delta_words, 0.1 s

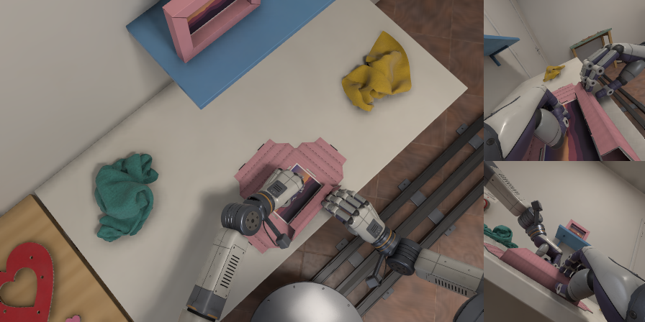R 222 999 132, -70 45 55, -35 -89 28, 19, tips 15 30 125, 21 65 126, 4 63 125, -13 64 121, -28 66 109. L 149 1022 177, 41 91 11, -58 35 -74, 0, tips 21 -44 80, 17 -48 124, 6 -44 74, -10 -40 66, -23 -39 60. Base. Camera 1816, 0 97 24, 100 0 0

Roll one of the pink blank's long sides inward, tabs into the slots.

R left 1 up 2 away 1 tipaway 0 open 3t500500501i500500500m500507503r500500500l500500500 L left 1 down 13 near 6 tipnear 1t500500500i503514494m500500500r500500500l500500501 B500500500
